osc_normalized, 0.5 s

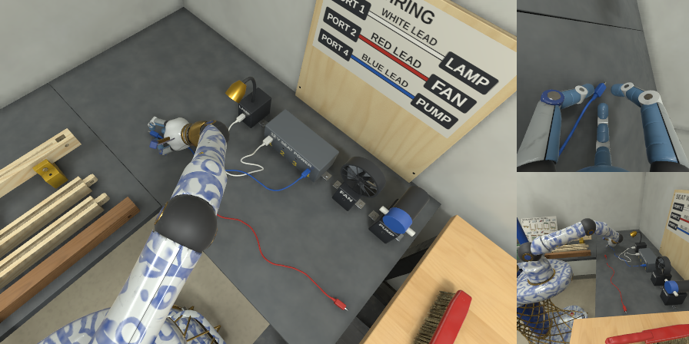R 514 487 35, -26 79 -56, 74 53 41, 30, tips 0 -23 146, 19 11 147, -20 12 147. Base. Camera 340 -65 826, 34 29 -90, 71 -70 4

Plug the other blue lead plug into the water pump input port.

[-0.018, 0.082, -0.083, 0.000, 0.000, 0.000, 0.58, 0.000, 0.000, 0.000, 0.000, 0.000, 0.000, 0.000, 0.000, 0.000, 0.000, 0.000, 0.000]
